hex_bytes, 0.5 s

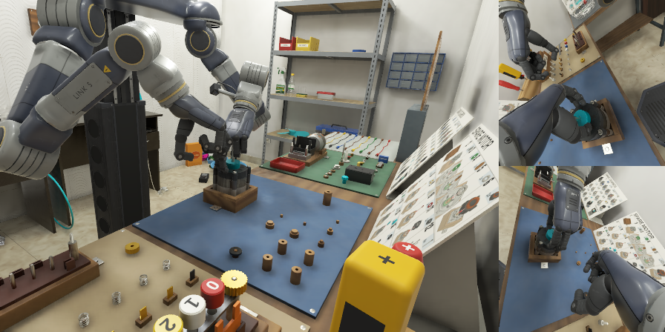R -81 179 546, 0 100 0, 92 0 38, 23, tips 16 21 106, 17 74 108, 6 44 74, -10 40 66, -21 39 60. L -37 226 695, 3 100 6, 38 -7 92, 41, tips 15 -24 123, 24 -78 125, 6 -83 124, -10 -43 55, -22 -42 51. Base. Camera 332, 2 32 95, 100 -6 0

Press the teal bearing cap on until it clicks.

802807800800800800C1C800800800800800800800800800800800800800800800800800800800800800E3B8017BF7E97FE84C7F57F784F7F8800800800800800800800800800
